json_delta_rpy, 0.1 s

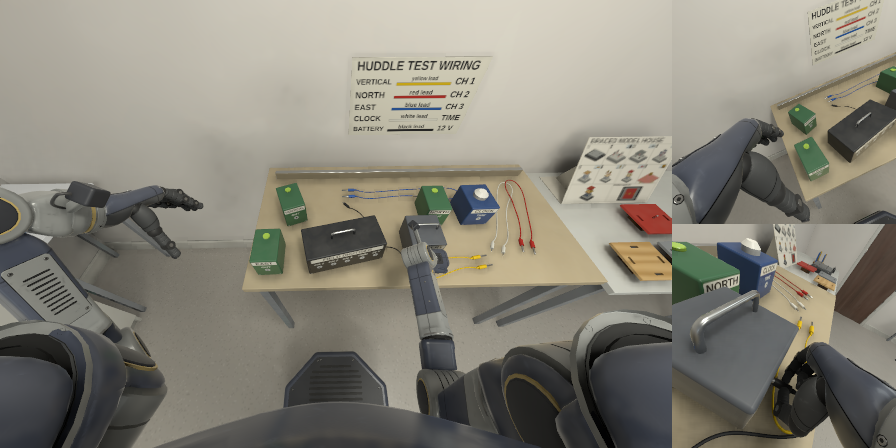R 461 -331 34, 28 2 -96, 10 -99 1, 0, tips 17 35 106, 19 55 108, 6 45 63, -10 43 55, -22 42 50. L 370 303 390, 0 -34 -94, -100 1 0, 96, tips 15 12 123, 21 -106 124, 4 -106 125, -13 -107 122, -28 -104 102. Base. Camera 101 0 766, 59 -1 -81, -2 -100 0

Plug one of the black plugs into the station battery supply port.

{"right": {"position": {"x": 0.6, "y": -0.1, "z": 0.0}}}
